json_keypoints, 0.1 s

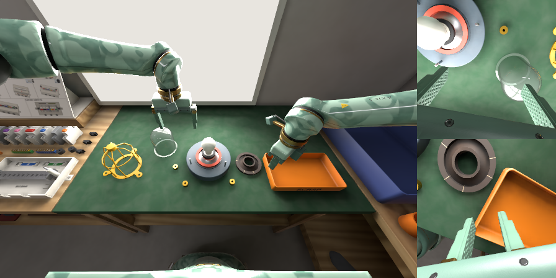R 425 -239 101, 1 -1 -100, 65 -76 2, 35. L 533 110 179, 0 0 -100, -1 100 0, 110. Base. Head 0 49. Camera 162 0 525, 66 0 -75, 0 -100 0
{"right": {"points": [423.4, -237.2, 220.8, 407.0, -217.6, 100.3, 442.6, -259.5, 101.2]}, "left": {"points": [533.2, 110.2, 299.3, 533.1, 174.8, 179.1, 533.7, 44.8, 179.5]}, "base": [0.0, 0.0, 0.000], "head": [-0.001, 0.851]}

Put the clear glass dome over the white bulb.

{"right": {"points": [423.6, -237.3, 220.7, 407.2, -217.8, 100.2, 442.8, -259.7, 101.1]}, "left": {"points": [550.5, 160.6, 290.4, 552.3, 225.9, 170.7, 549.1, 96.0, 170.2]}, "base": [-0.1, 0.0, 0.000]}
